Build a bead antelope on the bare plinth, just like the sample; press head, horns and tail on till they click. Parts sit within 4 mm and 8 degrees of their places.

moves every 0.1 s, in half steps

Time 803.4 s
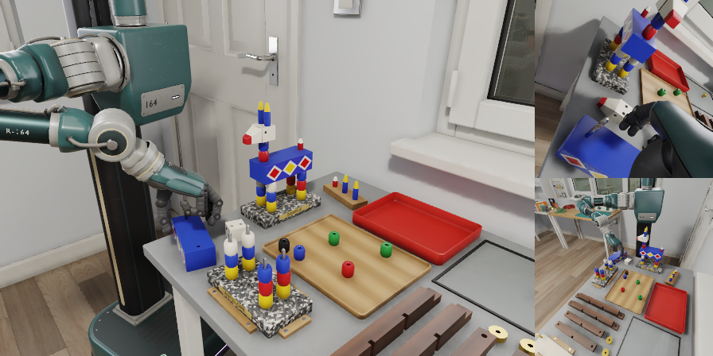C524 R458597418500600500593500537068t515505624i524588626m507588625r490540566l479539560e359530386

hold
hold
R504514505500498500500
R507532506t500505500i500498500m500497500
R504540505i500496500m500495500
R502536504498500501500i500496500
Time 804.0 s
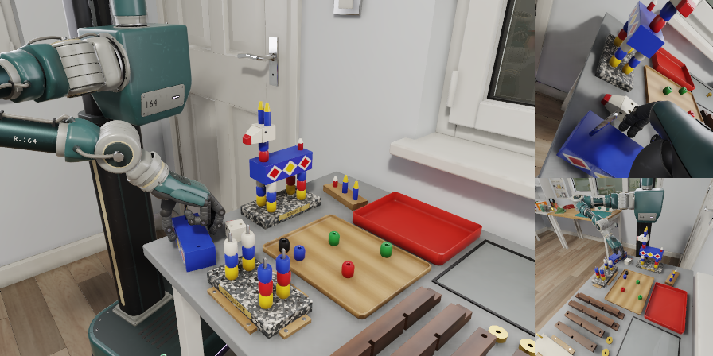C524 R459602418500600500593500538062t515509624i524586625m506586625r490540566l479539560e362530385

R500522504t501508500i500497500m500497500l500500499
Rt500501500m500499500l501500500
R501500502t500499500l501500500
Rt500499500i500498500m500498500
R501500502500500500500i500495500m500495500
R499500503
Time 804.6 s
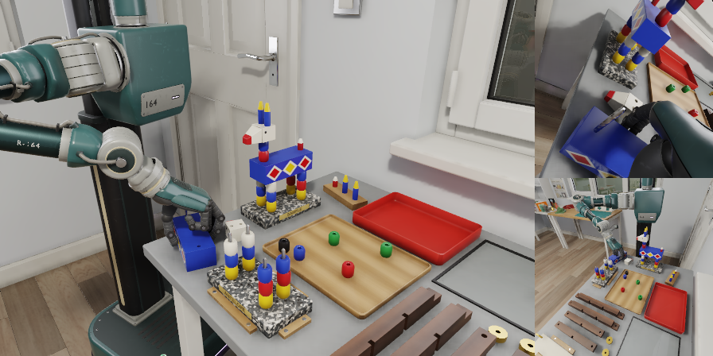C524 R459605418500600500593500538056t515511624i524583625m506582625r490540566l479539559e364530384

Ri500495500m500501500
Rt500508500i500497500m500497500
Rt501524497i499490499m500490498r500501498l500500498
Rt503538491i498483497m499483496r500500497
Rt504540489i498480496m499482495l500500497
